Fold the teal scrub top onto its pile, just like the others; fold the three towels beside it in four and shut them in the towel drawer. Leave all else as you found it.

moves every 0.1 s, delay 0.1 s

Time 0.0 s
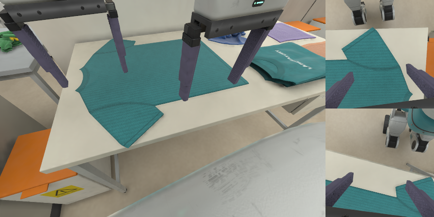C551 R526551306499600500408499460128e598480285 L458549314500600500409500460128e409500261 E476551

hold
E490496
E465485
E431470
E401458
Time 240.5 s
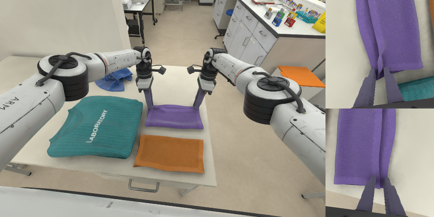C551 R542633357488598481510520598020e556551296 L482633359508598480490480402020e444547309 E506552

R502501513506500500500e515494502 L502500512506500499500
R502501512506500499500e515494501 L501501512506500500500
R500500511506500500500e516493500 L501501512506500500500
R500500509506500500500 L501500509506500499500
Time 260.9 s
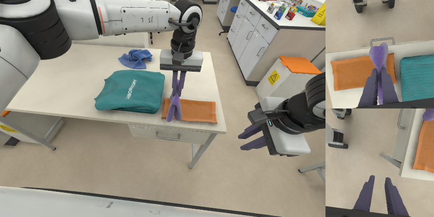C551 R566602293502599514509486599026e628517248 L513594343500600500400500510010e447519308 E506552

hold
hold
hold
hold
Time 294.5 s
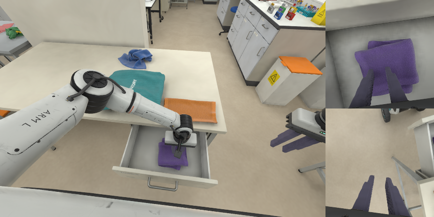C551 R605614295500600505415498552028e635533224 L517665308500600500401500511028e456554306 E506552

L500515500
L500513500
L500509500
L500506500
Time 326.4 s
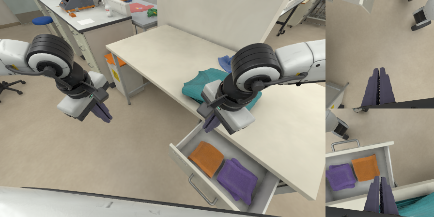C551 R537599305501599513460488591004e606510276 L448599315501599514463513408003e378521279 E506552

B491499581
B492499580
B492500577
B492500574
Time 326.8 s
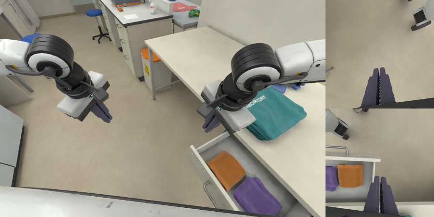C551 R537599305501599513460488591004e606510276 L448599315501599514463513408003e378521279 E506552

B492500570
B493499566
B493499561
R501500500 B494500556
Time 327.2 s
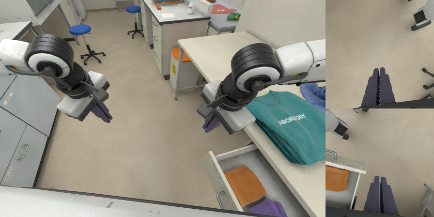C551 R537599305501599513460488591004e606510276 L448599315501599514463513408003e378522279 E506552

B495500550
B495500544
B495500538
L501500500 B496500531
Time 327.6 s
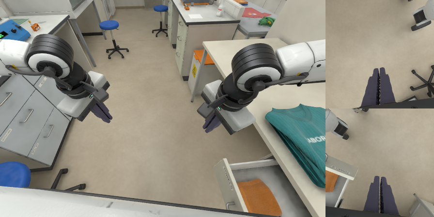C551 R538599305501599513460488591004e606510276 L448599315501599514463513408003e378521279 E506552

B498500524
R501500500 B499500517
R501500500500501500500 L501500501 B499500509
B501500503
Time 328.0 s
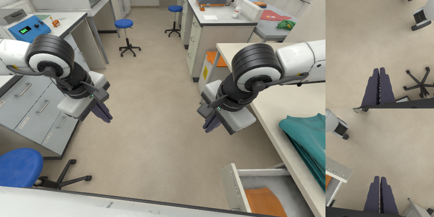C551 R538599305501599513460488591004e606510276 L448599315501599514463513408003e378521280 E506552

B506500500
B515500500
B525500500
B534500500
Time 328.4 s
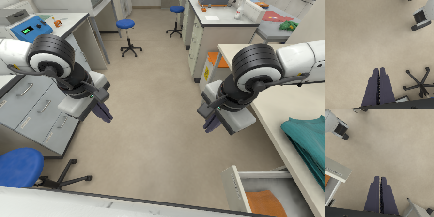C551 R538598305502599514460488591004e606510278 L448599315501599514463514408003e378521282 E506552

B541500500
B548500500
B554500500
B559500500
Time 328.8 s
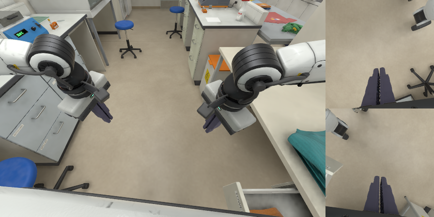C551 R538598305502599514460488591004e606510276 L448599315501599514463513408003e378521280 E506552

B563500500
B566500500
B569500500
B569500500
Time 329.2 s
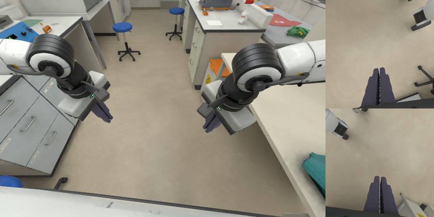C551 R538599305502599514460488591004e606510276 L448599315501599514463513408003e378521280 E506552

B568500500
B567500500
R500500499 B564500500
B560500500
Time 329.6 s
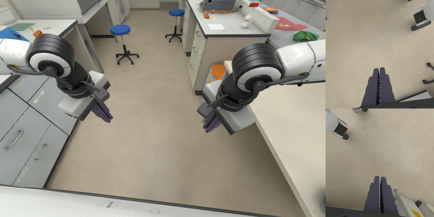C551 R538599305502599513460488591004e606510276 L448599315501599514463513408003e378521280 E506552

B555499500
B549499500
B541500500
L500500499 B533501499
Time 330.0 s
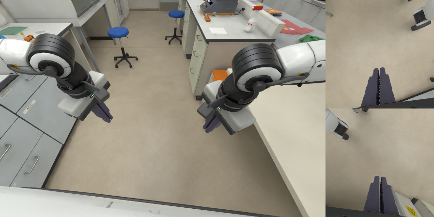C551 R538599305502599513460488591004e606510275 L448599315501599514463513408003e378521280 E506552

B526500500
B517500500
B508500500
B502500497
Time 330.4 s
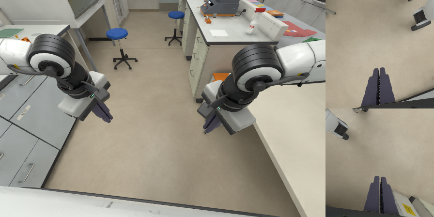C551 R538599305502599513460488591004e606510275 L448599315501599514463513408003e378521279 E506552

B501500492
B503500485
B506500478
L501500501 B508500471
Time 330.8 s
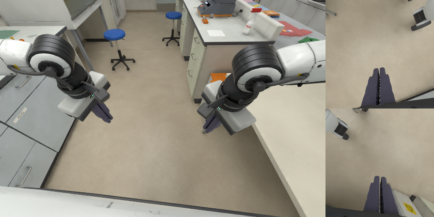C551 R538599305502599514460488591004e606510276 L448599315501599514463513408003e378521280 E506552

R501500500 B509500464
B510499458
B512499452
B513499446
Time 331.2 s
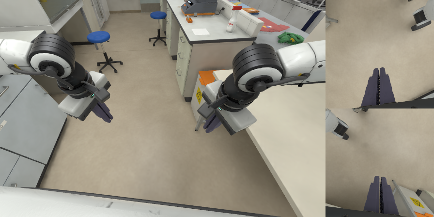C551 R538599305502599514460488591004e607510274 L449599315501599514463513408003e380521283 E506552

B514500440
B516499436
L501500500 B517499431
R501500500 B517499427
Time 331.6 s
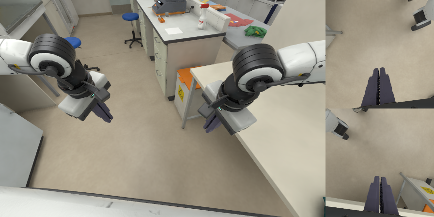C551 R538599305502599514460488591004e608510274 L449599315501599514463513408003e381521285 E506552

B518499424
B519499422
B519498420
B519498418
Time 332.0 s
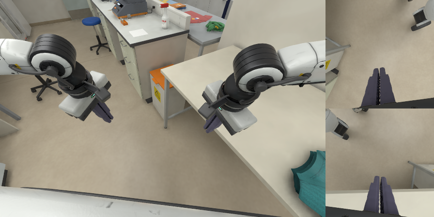C551 R538598305501599514460488591004e608510273 L449599315501599514463513408003e381521285 E506552

B520498417
B520499416
B520499417
B520499418
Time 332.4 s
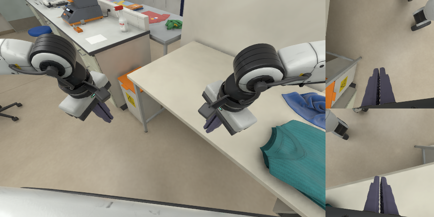C551 R538599305501599514460488591004e606510275 L449599315501599514463513408003e378521280 E506552

B519498419
B518498421
B518499424
B518499428
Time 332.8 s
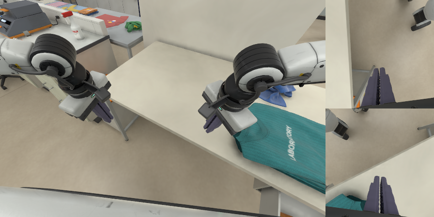C551 R538599305501599514460488591004e606510275 L449599315501599514463513408003e378521280 E506552

B517499432
B515499436
B514499441
B513499446
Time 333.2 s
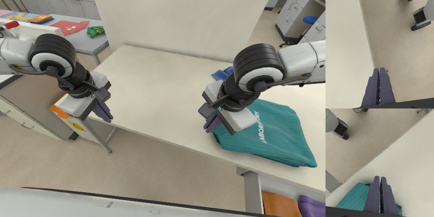C551 R538599305501599513460488591004e606510275 L449599315501599514463513408003e378521280 E506552

B511500452
B510500458
R499500500 B508500464
L499500500 B507500471
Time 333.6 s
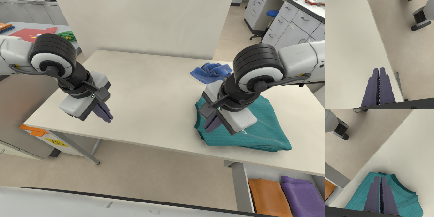C551 R538599305501599514460488591004e606510275 L449599315501599514463513408003e378521280 E506552

B505500478
B504500485
R499500500 L499500499 B502500492
B504500493
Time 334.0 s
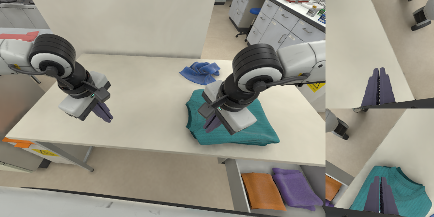C551 R538599305501599513460488591004e606510275 L449599315501599514463513408003e378521280 E506552

B514499482
R501500500 L501500501 B528499465
B540498449
L502501503 B547498441
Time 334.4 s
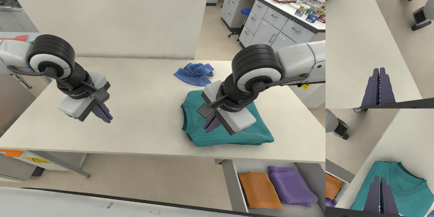C551 R538598305502599514460488591004e608510276 L449599315501599514463514408003e380522286 E506552

B547498441
B540498449
B529498463
B514499481
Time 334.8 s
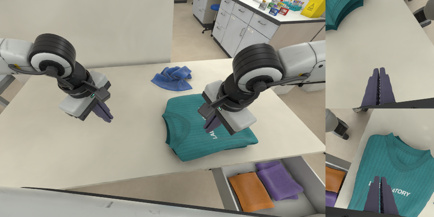C551 R538599305501599513460488591004e606510275 L449599315501599513463513408003e378521280 E506552

L499499498
R498499498 L498499497
hold
hold
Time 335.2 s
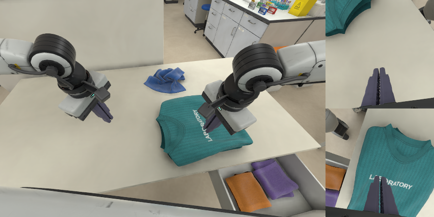C551 R538599305501599514460488591004e606510276 L449599315501599514463513408003e378521280 E506552

hold
hold
hold
E493493
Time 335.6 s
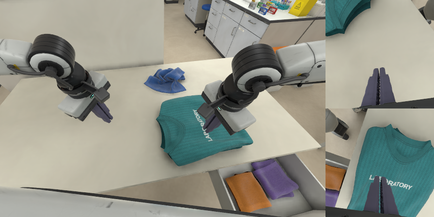C551 R538599305502599514460488591004e606510276 L448599315501599514463513408003e378521280 E506552

E482481
E474474
E479479
hold
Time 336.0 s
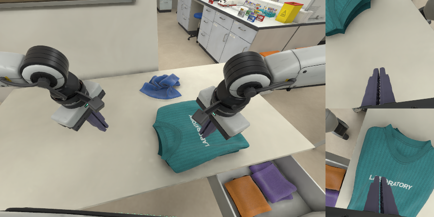C548 R533600306501599514455488589004e603511281 L444600311500599514469513406003e375523272 E502548

hold
hold
hold
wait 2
R499500503500499500500 L500501503
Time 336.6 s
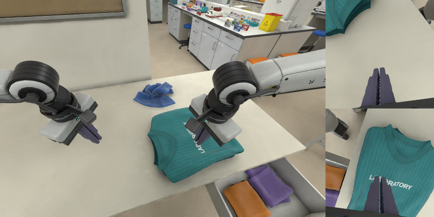C545 R530601307500599514452488587004e601512285 L440601309500599514473513405003e374523267 E500546

R499500507501498500500 L501502507501499500500
R498501512502496499500 L502503513503499499500
R496502517503493498500 L503504518504499499500
R495502523503491498500 L504505524504498499500
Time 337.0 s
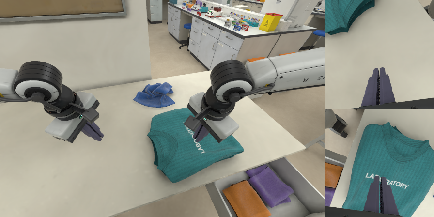C545 R529601312501599516446487583004e599512286 L441602314500599517474517405003e375524268 E500546

R494502527504490498500 L505507530505497499500
R493502532505488498500 L506508534506497498500
R492503535505487498500 L506508537507497498500
R492503538505486497500e487503508 L506509540507497498500e512502515
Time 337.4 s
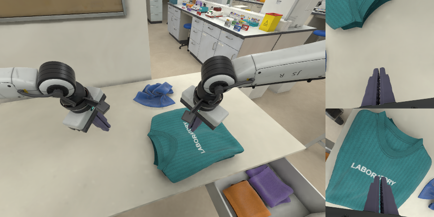C545 R526602326501598522432484571004e595514290 L444605328502597525479525405003e379526274 E500546

R492503541506485497500e486503508 L507510543508497498500
R491504542507483497500e487505508 L507511545508497498500
R491505543507483497500 L507511545508497498500
R490504544507483497500 L508511546508497498500
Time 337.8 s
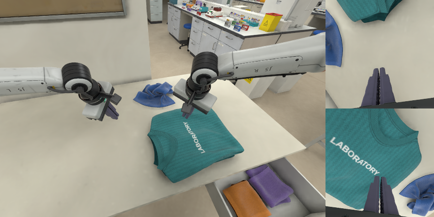C545 R523604342499595530418483554004e590516293 L446610345503594534483534407003e384527280 E500546

R490504544507483497500 L508512547509496498500
R491505543507483497500 L508512546508496498500
R491505542507484497500 L508512545508497498500
R491505541507484497500 L508511543507498498500
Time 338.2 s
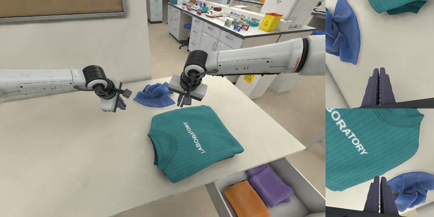C545 R519606361495592538406483530004e584520296 L450615365503590544489544411003e392532287 E500546

R492506538506485498500 L507511540506498498500e522509514
R493506535506486498500 L507511537506498498500e522509514
R493506532506487498500 L507511534505498499500
R494506527505489498500 L505510529504498499500
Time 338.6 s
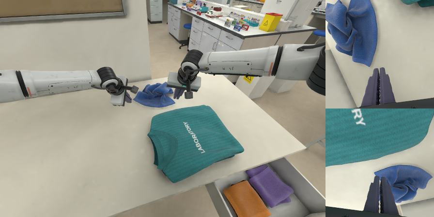C545 R515608379489589544401486504004e576528300 L453620384503585552494552415003e405538295 E500546

R495507523504491498500 L505509525
R496509518504491498500 L504509520
R497510516503492498500 L504509517
R498513515503493498500 L504508516
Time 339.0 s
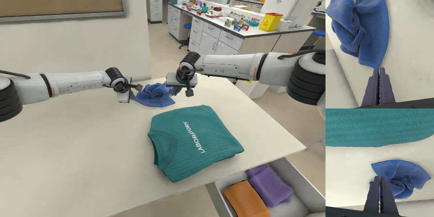C545 R514612386486587547401489491004e573532301 L455624392503584554495554416003e411542298 E500546

R497517514503493497500 L504509516
R497520513503493497500 L504509515
R497521513503494497500 L504509514
R498521512503494496500 L504507513
